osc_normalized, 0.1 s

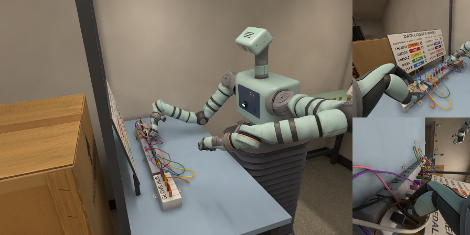R 591 -246 888, 64 0 -77, 0 100 0, 2, tips 11 30 104, 13 51 105, 5 38 53. L 438 245 1057, 0 -64 -77, -94 25 -21, 16, tips 13 -19 105, 13 -60 105, 5 -36 62. Base. Camera 756 963 1535, -25 -88 -40, -95 29 -5

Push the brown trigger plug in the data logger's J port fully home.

[-0.002, 0.000, 0.011, 0.000, 0.000, 0.000, 1.00, 0.000, 0.000, 0.000, 0.000, 0.000, 0.000, 0.000, 0.000, 0.000, 0.000, 0.000, 0.000, 0.000, 0.000, 0.000, 0.59, 0.000, 0.000, 0.000, 0.000, 0.000, 0.000, 0.000, 0.000, 0.000, 0.000, 0.000, 0.000]
